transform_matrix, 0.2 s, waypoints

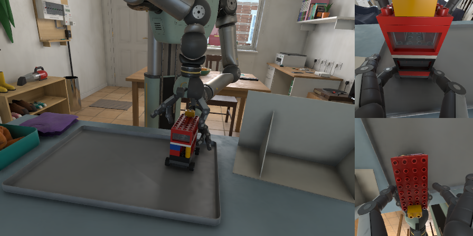R 489 -266 146, -1 -2 -100, -74 -67 2, 81, tips 0 -50 145, 23 102 129, 0 48 146, -23 98 133. L 452 -221 48, 62 -65 -44, -74 -66 -7, 58, tips 0 39 145, 23 -77 145, 0 -36 147, -23 -78 145. Base. Camera 984 -638 410, -76 52 -38, 54 84 6
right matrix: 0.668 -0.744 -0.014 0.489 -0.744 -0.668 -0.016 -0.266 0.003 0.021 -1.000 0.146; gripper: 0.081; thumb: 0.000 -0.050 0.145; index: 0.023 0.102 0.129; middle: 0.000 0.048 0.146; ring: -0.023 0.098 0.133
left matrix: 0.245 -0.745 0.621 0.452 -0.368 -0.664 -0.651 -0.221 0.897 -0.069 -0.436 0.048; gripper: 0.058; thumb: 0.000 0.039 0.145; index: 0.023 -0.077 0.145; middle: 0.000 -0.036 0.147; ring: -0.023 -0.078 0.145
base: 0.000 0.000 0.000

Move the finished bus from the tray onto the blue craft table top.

right matrix: 0.669 -0.743 -0.013 0.490 -0.744 -0.668 -0.016 -0.266 0.003 0.020 -1.000 0.146; gripper: 0.074; thumb: 0.000 -0.045 0.145; middle: 0.000 0.045 0.146; ring: -0.023 0.102 0.129
left gripper: 0.043; thumb: 0.000 0.021 0.141; index: 0.023 -0.078 0.145; middle: 0.000 -0.007 0.139
